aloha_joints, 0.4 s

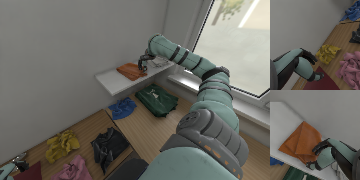R joints 27 88 -4 110 102 -98 71, 441 -438 1245, 0 0 -100, 97 -24 0, 34, tips 13 16 105, 18 63 106, 3 63 106. L joints 41 81 -58 137 59 -71 86, 373 241 1054, 0 0 -100, -98 20 0, 36, tips 13 -15 104, 17 -64 105, 3 -63 105. Torso joints 391. Base. Head -40 40. Camera 65 -55 1532, 58 -49 -65, -64 -77 1
[0.720, 1.415, -1.007, 2.397, 1.025, -1.243, 1.508, 0.45, 0.013, -0.015, 0.104, 0.017, -0.064, 0.105, 0.003, -0.063, 0.105, 0.470, 1.539, -0.074, 1.919, 1.784, -1.710, 1.239, 0.42, 0.013, 0.016, 0.105, 0.018, 0.063, 0.106, 0.003, 0.063, 0.106, 0.391, 0.000, 0.000, 0.000, -0.699, 0.700]

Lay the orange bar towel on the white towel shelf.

[0.720, 1.415, -1.007, 2.396, 1.025, -1.243, 1.507, 0.45, 0.013, -0.015, 0.104, 0.017, -0.064, 0.105, 0.003, -0.064, 0.105, 0.459, 1.535, -0.070, 1.927, 1.772, -1.703, 1.241, 0.42, 0.013, 0.016, 0.105, 0.018, 0.063, 0.106, 0.003, 0.063, 0.106, 0.391, 0.000, 0.000, 0.000, -0.697, 0.700]
